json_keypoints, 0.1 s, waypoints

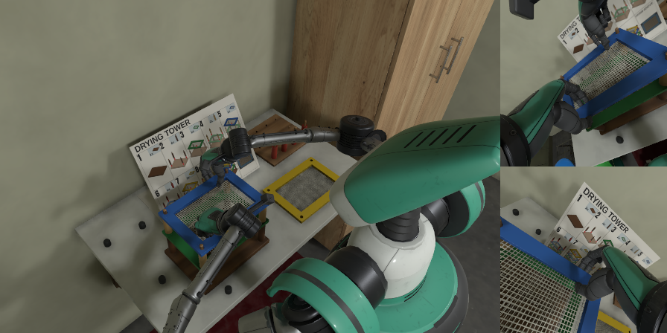R 562 -5 210, -6 1 -100, 100 0 -6, 28, tips 15 27 124, 24 69 125, 6 69 125, -10 43 56, -22 42 51. L 403 125 212, 5 1 -100, -100 0 -5, 28, tips 15 -26 124, 24 -69 125, 6 -69 125, -10 -42 56, -22 -41 51. Base. Camera -112 528 1139, 49 -50 -71, -70 -71 2
{"right": {"points": [569.1, -6.9, 330.3, 538.5, -5.2, 211.8, 586.4, -5.1, 209.2], "thumb": [15.0, 26.5, 123.9], "index": [23.8, 69.5, 125.0], "middle": [6.4, 69.4, 124.8], "ring": [-9.7, 42.8, 56.1], "little": [-22.0, 42.0, 50.8]}, "left": {"points": [396.3, 123.6, 331.6, 378.7, 124.6, 210.5, 426.8, 124.5, 213.0], "thumb": [14.5, -25.8, 124.2], "index": [23.5, -68.8, 125.2], "middle": [5.9, -69.0, 125.2], "ring": [-9.7, -42.4, 56.4], "little": [-21.7, -41.5, 50.9]}, "base": [0.0, 0.0, 0.000]}

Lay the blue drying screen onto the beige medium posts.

{"right": {"points": [568.4, -6.1, 329.9, 532.9, -4.9, 211.5, 592.0, -4.8, 208.7], "thumb": [15.1, 19.2, 123.8], "index": [23.8, 76.1, 125.0], "middle": [6.4, 76.1, 124.8], "ring": [-9.8, 41.8, 57.1], "little": [-22.0, 41.0, 51.8]}, "left": {"points": [396.7, 124.7, 332.8, 374.3, 125.0, 211.4, 432.2, 124.5, 214.6], "thumb": [14.5, -19.2, 124.2], "index": [23.5, -74.6, 125.1], "middle": [5.9, -74.7, 125.2], "ring": [-9.8, -41.8, 57.0], "little": [-21.1, -40.7, 51.4]}, "base": [-0.2, 0.1, 0.000]}
